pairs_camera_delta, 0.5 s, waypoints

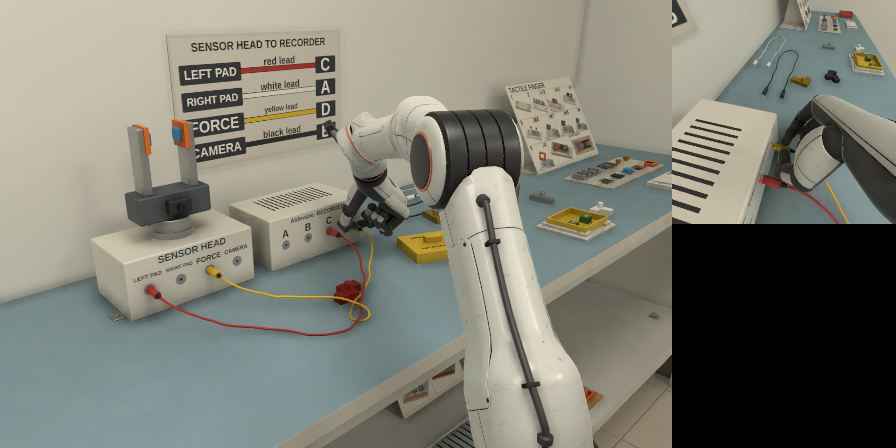R 41 13 1243, -41 70 58, 78 -6 62, 0, tips 21 52 154, 26 80 157, 10 64 89, -15 61 80, -32 59 72. Base. Camera 488, -1 -94 -35

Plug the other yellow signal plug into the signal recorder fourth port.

position x=-4 y=-2 z=+3 rotation rx=+0.2 ry=-0.1 rz=+0.0 grip=+1 thumb thumb_x=+6 thumb_y=+22 thumb_z=-12 index index_x=+5 index_y=-22 index_z=-14 middle middle_x=+0 middle_y=+0 middle_z=+0 ring ring_x=+0 ring_y=+0 ring_z=+0 little little_x=+1 little_y=+0 little_z=+1 | base forward=+0 left=+0 turn_left=+0.0
